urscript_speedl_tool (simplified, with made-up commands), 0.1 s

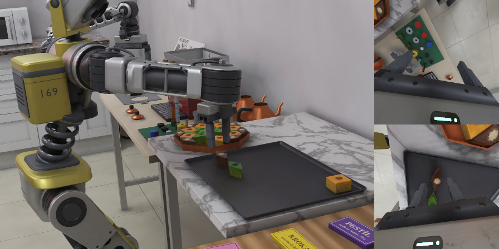R 59 458 1333, 0 100 0, 74 0 67, 49. L -217 307 1780, 0 100 0, -92 0 40, 110. Base. Camera 528, -2 29 96, 100 7 0

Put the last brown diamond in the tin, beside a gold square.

right: speedl(in_tool([-0.001, -0.002, 0.031, 0.00, 0.00, 0.00]), a=5)
right: rq_move(142)
left: speedl(in_tool([0.000, 0.000, 0.000, 0.00, 0.00, 0.00]), a=5)
left: rq_move(0)
set_base([0.000, 0.000, 0.00])
